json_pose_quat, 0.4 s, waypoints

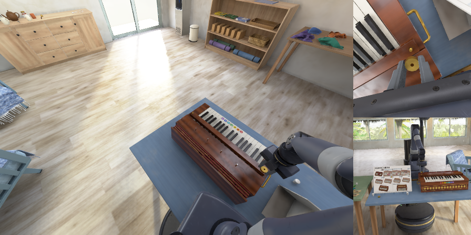R 377 -1 194, -1 0 -100, -46 -89 1, 26. Base. Camera 1 200 775, 50 38 -78, 61 -79 0
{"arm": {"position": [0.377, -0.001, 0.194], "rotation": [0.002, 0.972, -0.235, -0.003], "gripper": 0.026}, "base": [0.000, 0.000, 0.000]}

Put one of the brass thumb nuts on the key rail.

{"arm": {"position": [0.377, 0.000, 0.190], "rotation": [0.001, 0.972, -0.235, 0.000], "gripper": 0.000}}
